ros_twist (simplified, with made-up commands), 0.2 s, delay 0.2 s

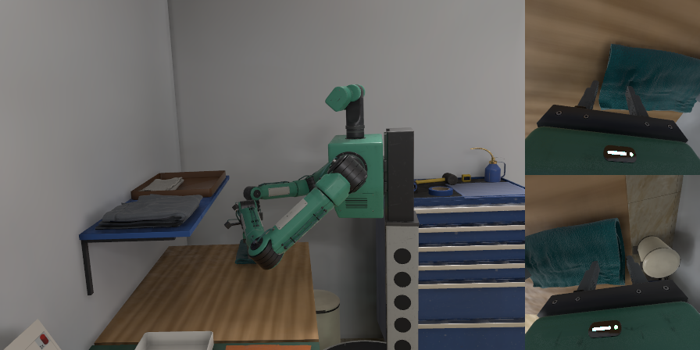R 555 -228 50, -2 13 -99, 16 -98 -13, 52. L 513 5 49, 2 -14 -99, 17 -98 14, 52. Base. Camera -27 1944 753, 23 -96 -18, -97 -23 -5

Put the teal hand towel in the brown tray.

right_twist: {linear: {x: -0.001, y: 0.002, z: -0.064}, angular: {x: 0.04, y: 0.00, z: 0.00}}
right_gripper: {position: 0.052}
left_twist: {linear: {x: 0.000, y: -0.001, z: -0.059}, angular: {x: -0.01, y: -0.01, z: 0.00}}
left_gripper: {position: 0.052}
cmd_vel: {linear: {x: 0.000, y: 0.000}, angular: {z: 0.00}}
